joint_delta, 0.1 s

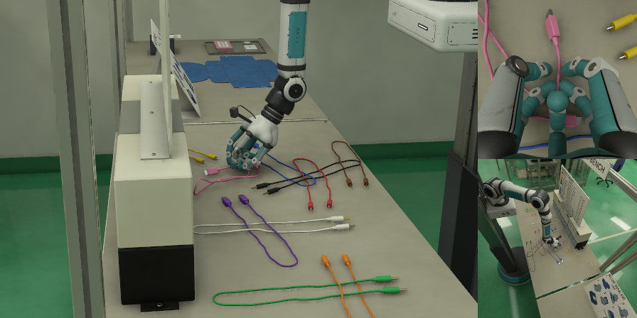R joints 42 79 99 125 33 -33, 501 -248 15, 55 10 -83, -56 -70 -45, 21, tips 0 -24 147, 23 -7 146, 5 8 145, 13 -17 93, -9 -2 142. Torso joints 970. Base. Camera 724 1569 716, -11 -93 -35, -99 12 0

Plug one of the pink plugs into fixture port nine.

R500500500499499501503t500500500i500500500m505507501r500500500l497499502 B500500500
